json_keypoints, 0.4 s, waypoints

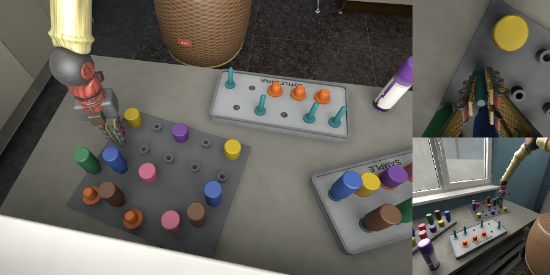R 668 -9 51, 1 0 -100, -51 86 0, 13. Base. Camera 932 406 711, -46 -22 -86, -37 93 -4
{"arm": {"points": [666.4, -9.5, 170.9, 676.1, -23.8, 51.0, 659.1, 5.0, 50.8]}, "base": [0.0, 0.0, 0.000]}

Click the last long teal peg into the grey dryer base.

{"arm": {"points": [661.7, -3.9, 202.3, 670.0, -16.1, 82.3, 655.5, 8.4, 82.2]}, "base": [-0.1, 0.2, 0.000]}
